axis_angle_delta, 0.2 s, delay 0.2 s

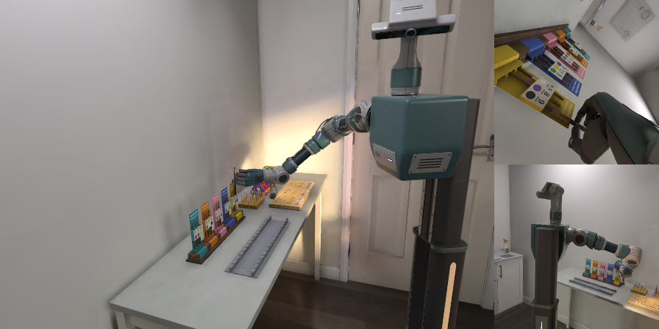R 554 -485 199, 92 -39 6, 39 92 6, 0, tips 17 35 106, 19 55 108, 7 43 70, -10 41 62, -21 40 56. Base. Camera 523 851 625, -3 -96 -26, -100 4 -5

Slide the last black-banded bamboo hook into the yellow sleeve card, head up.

position: -0.2 0.0 -0.4; rotation: -0.26 -0.97 0.02 1.0; thumb: 0.0 0.2 -0.1; index: 0.0 -0.2 -0.1; middle: 0.0 0.0 -0.1; ring: 0.0 0.0 0.0; little: 0.0 0.0 0.0
base: 0.0 0.0 0.0
